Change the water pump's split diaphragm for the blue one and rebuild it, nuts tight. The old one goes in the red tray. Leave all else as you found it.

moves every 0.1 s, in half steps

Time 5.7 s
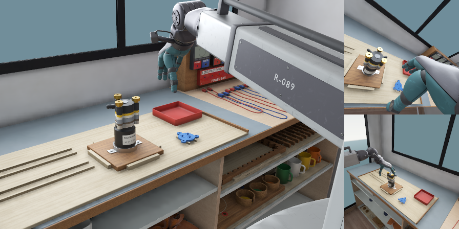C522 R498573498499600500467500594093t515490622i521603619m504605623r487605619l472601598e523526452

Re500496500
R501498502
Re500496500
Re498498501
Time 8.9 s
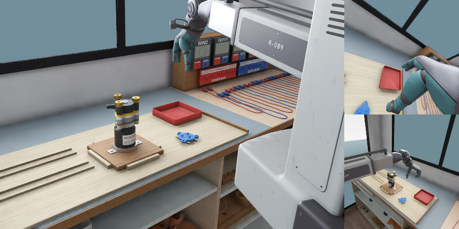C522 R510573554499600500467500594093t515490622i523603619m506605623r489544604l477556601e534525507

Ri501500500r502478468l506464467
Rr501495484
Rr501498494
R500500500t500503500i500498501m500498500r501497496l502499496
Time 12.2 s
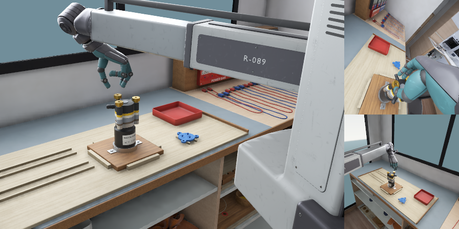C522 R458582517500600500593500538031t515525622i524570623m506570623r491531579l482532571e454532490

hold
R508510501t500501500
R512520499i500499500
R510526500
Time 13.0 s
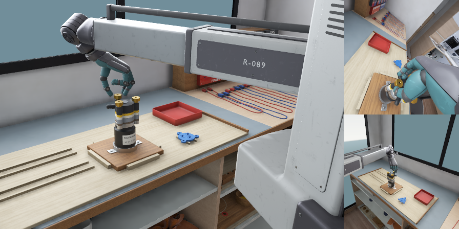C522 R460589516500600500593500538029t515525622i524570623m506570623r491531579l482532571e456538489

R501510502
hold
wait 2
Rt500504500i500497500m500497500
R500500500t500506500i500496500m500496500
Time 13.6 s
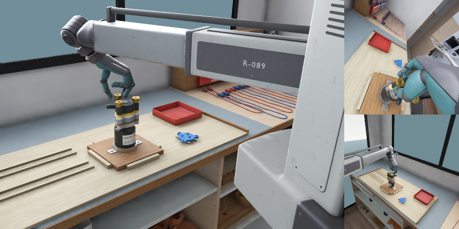C522 R459590516500600500593500538028t515526622i524569623m506570623r491531579l482532571e456539489

R500500500501498502500i500496500m500496500
Rt500505500i500495500m500496500
R501498502500498500500i500496500m500500501
R501498502500496500500t500504498i500499499m500498499r500500499l501501500
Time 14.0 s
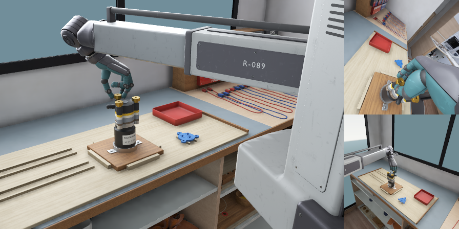C522 R459590516500600500592500539019t515531623i524563623m506567623r491531579l482532571e456539489

R501500502500494500500t501511496i499497499m500495498r500499496l501500497
R502500503500494500500t502517493i499494498m499491496l502499496
R502498503500490500500r500499496
R502498503498478501500t501517493i499494498m499490496r500499496l502499496
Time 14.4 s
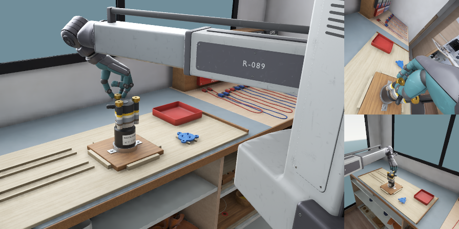C522 R459590516500600500590500544015t516533621i523561622m506566622r492530575l483531567e457539488

R503498500498442501500t501517494m500490497r500499496l502499496
R503498500500404500500t500515495i499495499m500492497r500499496l501499496
R503498500500384500500t500516494m500491497r500499496l501499496
R504500502500386500500m500492497r500499496
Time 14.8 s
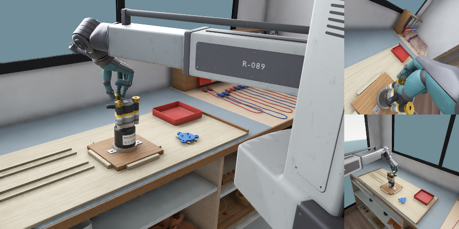C522 R459590516500600499550501587015t517533622i523561622m506564622r492529571l484530562e469539478

R504500502502426499500t499517494r500499496l501500498
R504498502503472500500r500499496l500501498
hold
R504500505t496517493r500500496l500501499
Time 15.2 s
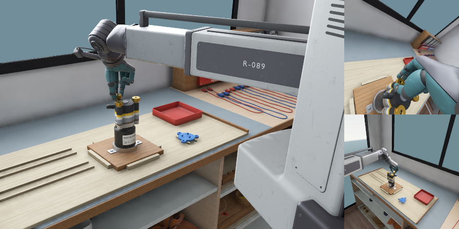C522 R459590515500600500519500598014t518533622i523561622m506564622r492528568l483530559e478539474

R504500505498492501500
R505500504498452501500t495516494m500494498r500500497l500501499
R505502504497408500500
R507502503499384498500
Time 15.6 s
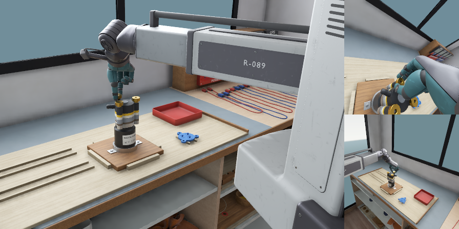C522 R459590515500600499485501599015t517533622i523561622m506564622r492528565l483531557e487539475

R508502504498378501500t496515494i500496499r500501498
R508502504498380501500
R507502507500384503500t496514495
R506504508498382501500
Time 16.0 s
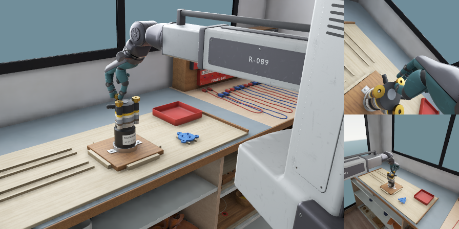C522 R460590515501600500415501553015t517533622i524562622m506565623r492529564l483531557e502539486

R506502508497380502500t495513495i499496499
R504502509497378502500
R504502509497376502500
R503502510496378501500
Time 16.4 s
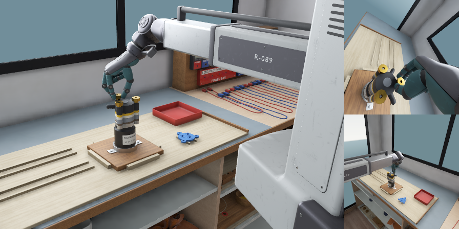C522 R460590515500600501405501469015t516533622i524562622m506565623r492529564l483531557e501539508

R501502512497378500500
R500500510497378500500
R499500508496384498500
R499500508496424498500
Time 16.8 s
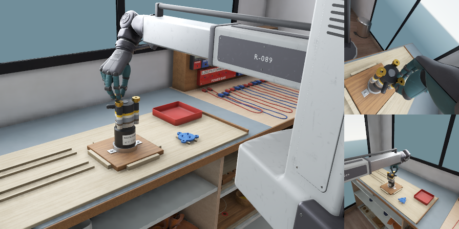C522 R461590516499600501462501407015t516534621i524562622m506566623r492529564l483531557e484539524

R497500507497470500500
Rt495511496i499494499m500491497
hold
Rt496509497i499495499m500492497
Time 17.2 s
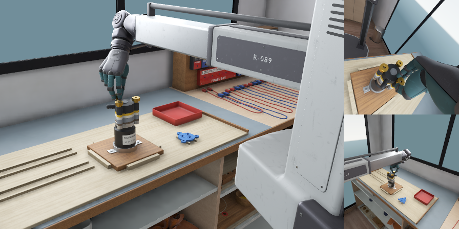C522 R461590516499600500475500403015t515534621i524562623m506566623r492529564l483531557e481539526

R500502503500504500500t499504499i500499499m500497499
R500502503500514500500t501500500i500501500m500501500r499500500
R501502502500552500500r500500499
R500502500502594499500t500499500i500501500m500501500r501500500
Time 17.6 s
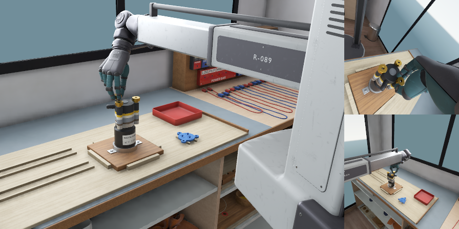C522 R460590516500600500459500409018t516532622i524564623m506568623r492529564l483531557e485539524

R502500499500618500500i500501500m500501500r501500500
R502500499501624502500t500498500i500503500m500502500
R500500500501624502500t500498499i499503500r499500500
R500500500501624502500t500498499m500501500
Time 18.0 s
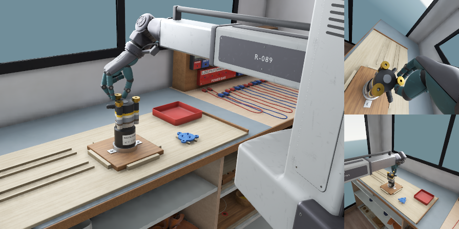C522 R460590515501600500404501472023t515530622i524567623m506569623r493529565l483531557e501539508

R500498500501624502500t500497500i500501500r499500503l500500503
R500498500503624500500m500499500r499501507l500499505
R498498501504622502500r499501506l500500509
R498498501506620501500t500498500l500500505
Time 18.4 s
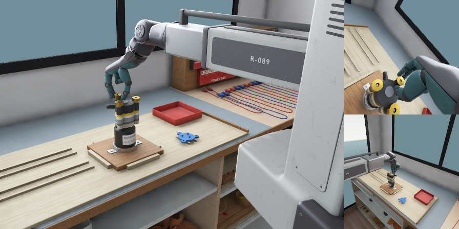C522 R460591515501600498418501557025t515528622i524568623m506569623r492529571l483530562e502539487

R498498501504620499500r500501503
R498496504503622500500r500501503l500501502
R499496506503624500500i500501500r500501503
R499498506504626499500r500501503l500501502
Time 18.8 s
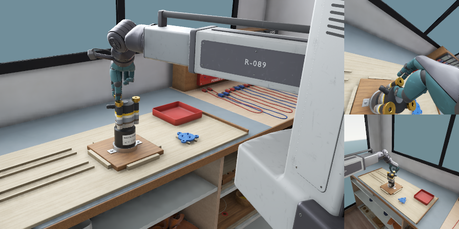C522 R460590515499600498491502600027t515526622i524568623m506569623r492531575l482531565e487539475

R499498506503626498500r500501503l500501505
R498498504502626499500l500501505
R500498503500624497500
R501498504500620497500
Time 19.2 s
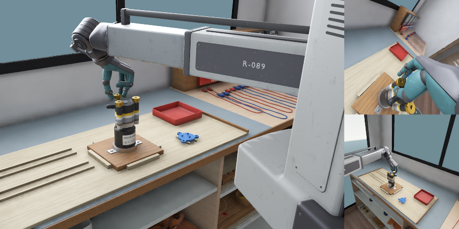C522 R459590516498600500572501569027t515526622i524569623m506569623r492532578l482532570e464539481

R502498503500584497500
R501498502498538497500
hold
hold
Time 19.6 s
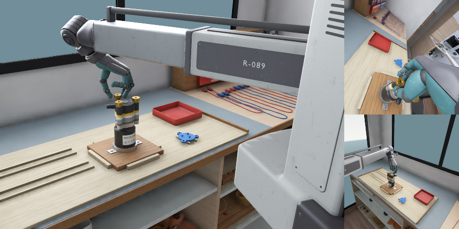C522 R459590516500600500593500537027t515526622i524569623m506569623r492532578l482532570e456539489

R501500502500498500500m500498500
Rt500504501i500496500m500495500
R503500500500498500500m500494499
R503500500500496500500t500504500i500495500m500495500
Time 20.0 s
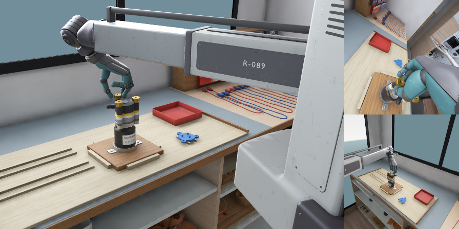C522 R459590516500600500592500538022t515529622i524566623m506566623r492532578l482532570e456539489

R501500502500494500500t500505500i500495500m500500499
R501500502500492500500t500504499i499499500m500497499
R501500502500490500500t500508497i499498499m500495498r500499496l501499497
R501500502500480500500t501510496i499497499m500493498l501499496
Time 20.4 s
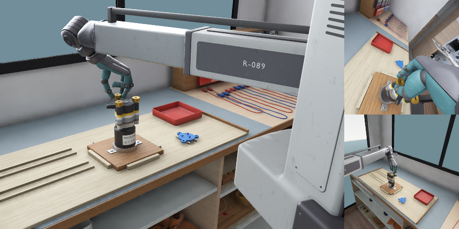C522 R459590516500600500590500543018t516531622i523563623m506565623r492532578l482532570e457539487

R501500502498442501500r500499496l502499496
R501498502498402501500t500511497i500496499m500492497r500499496l502499496
R503498500500382500500m500491497r500499496l501500496
R503500500500380500500t499512496i499495499r500499496l501499496
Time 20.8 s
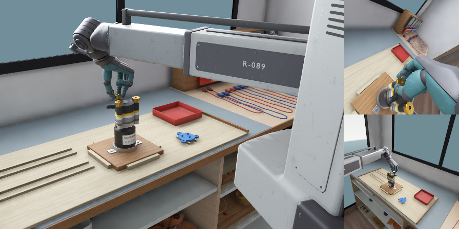C522 R459590516500600499549501587016t516532622i524562622m506564623r492530573l484531564e470539477

R504500502500380500500t499514495m500491497r500499496l501499496
R504500502498380501500t499515495r500499496l501500496
R506502501500378503500r500499496
R506502501500378503500r500499496
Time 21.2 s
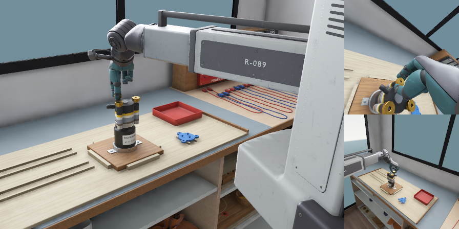C522 R459590515501600499464501593015t517532622i523562622m507563623r492529569l484530559e492539476

R507502503500382503500r500500496l500500498
R505502504498384501500
R506502505497382502500t498513495r500500496
R506502505496380501500
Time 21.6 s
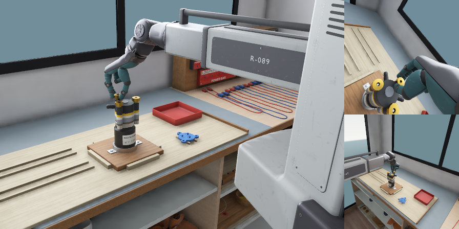C522 R460590515501600501406501534015t517533622i523562623m507564623r492529565l484530557e504539491

R506502505496380501500
R505502506496378501500
R505502506496376501500
R505502506496378501500
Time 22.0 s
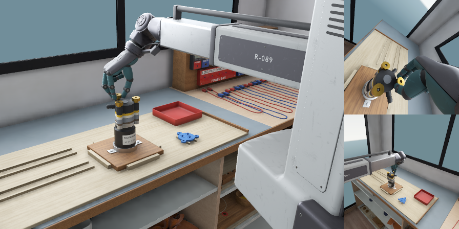C522 R460590515500600501414501449015t517533622i523563623m507564623r492529565l483530556e498539513

R502502506496378498500
R502500506496382498500t497512496i499494499m499489496l500501501
R502500506496422498500
hold
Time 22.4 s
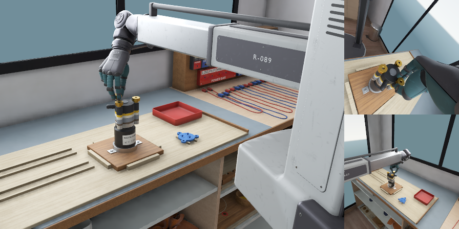C522 R460590516499600500473500404016t516533622i523562623m506564623r492529564l483531556e481539525

hold
R501500504499500498500
Rt499511496i500496499m500492497
R501500504499504498500t500504499i500499500m500497499r500500499
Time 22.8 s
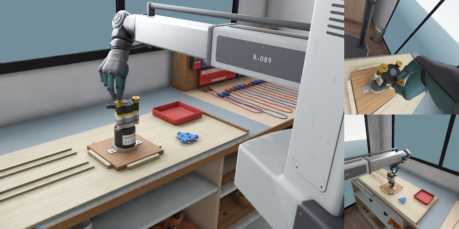C522 R460590515499600500475500403016t516532622i523562623m506564623r492529564l483531556e481539525

R502502503499514498500t500499500i499500500m500501500r500500501
R502502503500552500500i499501500r499500500
R501502502502596499500t500499500m500501500r500500499
R503500500500618500500t500499500i500501500r500500499
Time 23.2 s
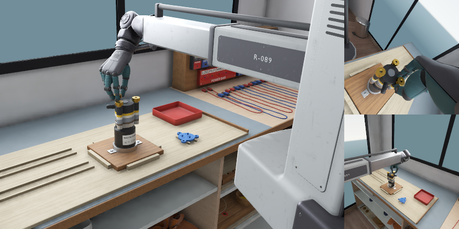C522 R460590515500600500442501418019t516531622i523564623m506567624r492529565l483531557e489539522

R503500500501624502500t500497500i500502500m500501500
R501500502501624502500t500495500i500506500m500504499r500500503l500500502
R500500500501626502500t500496500i500505499l500500508
R500500500501626502500i500503499m500501499r499502509l500500506
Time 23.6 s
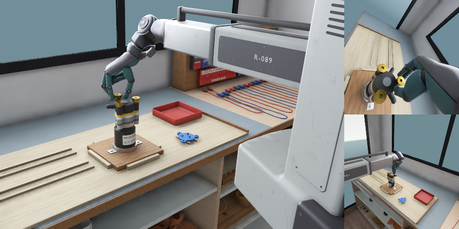C522 R460591515501600499400501494028t515527622i523569623m506570623r492529567l483531559e503539503

R500498500503624500500m500499500l499501506
R498498501503620500500i500499500r499501505l500500503
R497498502504620502500r500501505l500501506
R497498502504620502500r500501504l500501505
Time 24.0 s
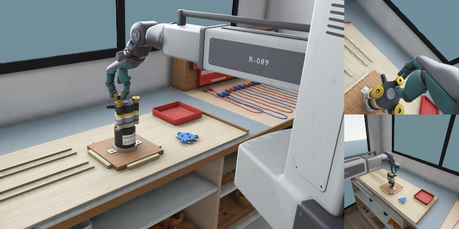C522 R460590515501600498432502573026t514528621i523569622m506569623r491530575l482531565e500539482

R498498501503624500500l500500504
R498496504504626499500l500501502
R499496506504626499500l500500502
R499498506502626499500
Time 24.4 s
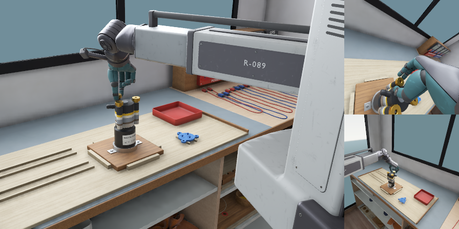C522 R460590516499600499513501599028t515526622i523569623m506569623r491531578l482532569e481539475

R501498504502626499500
R500498503500624497500
R500498503500622497500
R501498504500584497500
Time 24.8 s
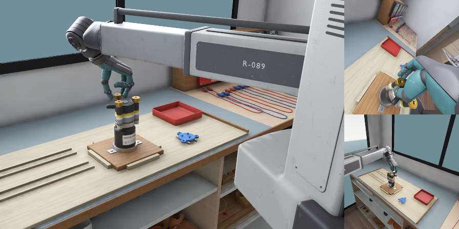C522 R459590516499600500585501552028t515526622i523569623m506569623r491531578l482532570e459539485

R502498503499536498500
hold
R501498502499502498500
hold
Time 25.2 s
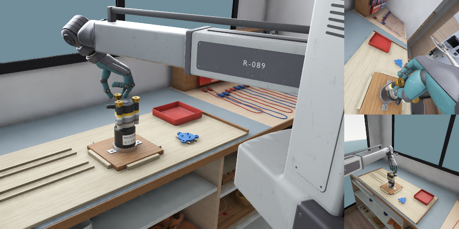C522 R460590516500600500593500537028t515526622i523569623m506569623r491531578l482532570e456539489

Rt500501500i500502500m500499500
Rt500504500i500498500m500495500
R501500502500498500500t500505500i500495500m500495500
Ri500492500m500495500
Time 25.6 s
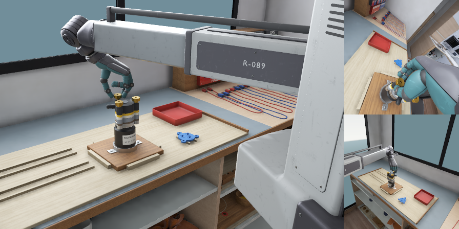C522 R459590516500600500593500538022t516529622i523567623m506566623r491531578l482532570e456539489

R501500502498496501500t499504500i500498500m500499500
R501500502498494501500t499499500i500497500
R501500502500494500500t500504499i500501500m500496499r500500499
R501500502500490500500t501509497i500497500m500494498r500499496l501500497
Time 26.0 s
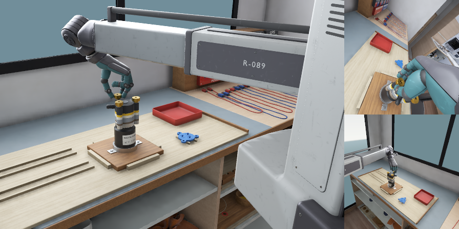C522 R459590516500600500591500541019t515530622i523563623m506565623r491531578l482532570e457539488

R501500502500484500500t500507498i500499500l502499496
R503500500500450500500t500507498i500498499r500499496
R503500500500408500500i500498499m500494498r500499496l501499496
R503500500500384500500r500499496l501499496
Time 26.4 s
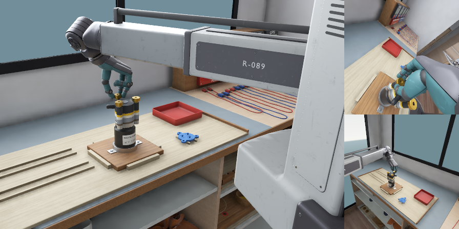C522 R459590516500600499570500571017t517531622i524563622m506564623r492530574l483531566e464539481

R503500500500380500500t499509497r500499496
R504502502500380500500t499511497i499497500m499494498r500499496l501500496
R506502501498378501500t499512496m499493498r500499496
R506502501498378501500t499514495i499496499m500493497r500499496l501500497
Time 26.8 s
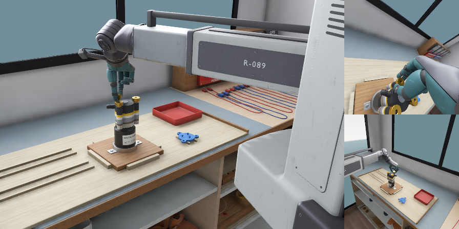C522 R459590515501600499490501599017t517531622i523562623m506564623r492529570l483530561e486539475

R507502503500378503500t498515495i499495499m500492497r500499496l500500498
R507502503500380503500t497514495i499494498r500500496l500500498
R508502504498384501500r500500496
R506504505498382501500l500501499
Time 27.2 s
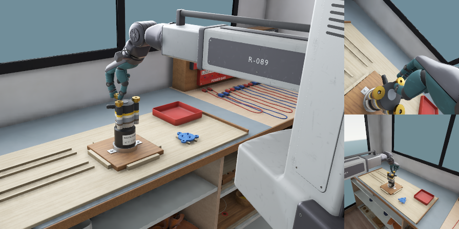C522 R460590515501600500418501557016t518533621i523563623m506564623r492528566l483530558e502539485

R506504505497380502500
R506502505497378502500
R505502506496378501500t497512496m500490497r500501498l501500500
R505502506496378501500
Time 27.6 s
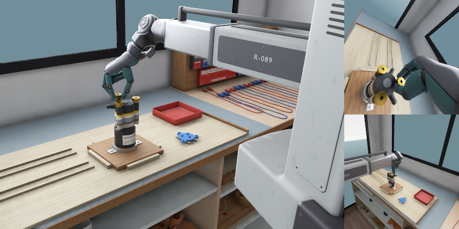C522 R460590515500600501403501474016t517533621i523563622m506564623r492529565l483531557e502539507

R503502508496376501500
R503502508496378498500
R503500508496380498500
R500500507496414498500
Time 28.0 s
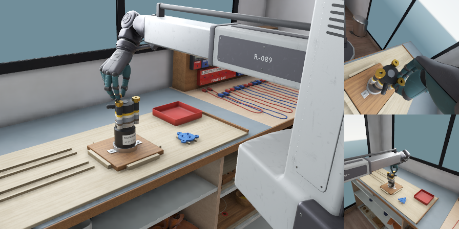C522 R461590515499600501459501409016t516532621i523562622m506565623r492529564l483531556e485539523

R501500504496460498500
hold
hold
R501502504500506500500t497510497i500497500m500492497
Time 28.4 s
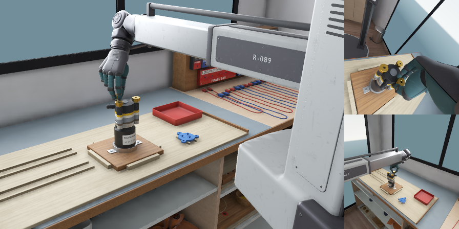C522 R460590515500600500475499403016t516532622i523562622m506564623r492529564l483531556e480539526

R501502504500518500500t499504499i500499500m500496499
R502502503502556499500t500499500i500500499m499500500r500500501
R501502502502596499500m499500500r500500501
R502502499501618502500t501499500i499500499m500500499r500500499
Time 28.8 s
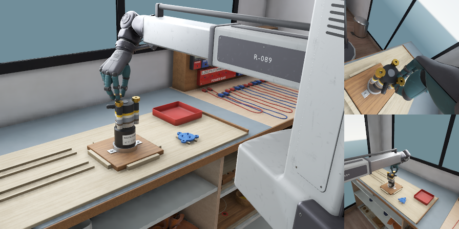C522 R460590515501600500441501419019t515531622i524563623m506567624r492529565l483531556e489539522

R503500500501624502500t501499500i500501499m500500499r500500499
R501500502501626502500t501498500i500502500m501501500
R498498501501626502500t500497500i500503500m500502500
R500498500502626503500
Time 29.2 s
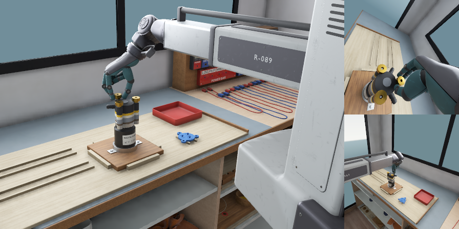C522 R460591515501600499400501496023t516529622i524566623m506568624r493529565l483531557e503539502

R500498500504624502500t500498500m500502500r500500501l500500501
R501498502503622500500r499500503l499501504
R497498502503620500500t500499500r499501507l499500505
R497498502504622502500m500500499l500501504
